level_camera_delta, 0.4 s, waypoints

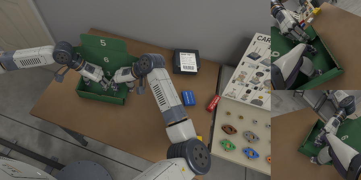R -45 656 374, -2 100 0, -98 -2 21, 42, tips 15 17 124, 23 73 125, 7 76 125, -10 40 66, -22 39 59. L -172 696 412, 2 100 1, -97 2 22, 64, tips 15 -6 124, 24 -86 126, 6 -84 125, -10 -41 65, -21 -39 58. Camera 1513, 1 87 49, 100 -1 0

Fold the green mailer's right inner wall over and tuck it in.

R507508500501500503480t501508499i500497499m500496499r500500497l501500498 L498516500499500500498t500498500i500501499m500499500r500501499l500500500
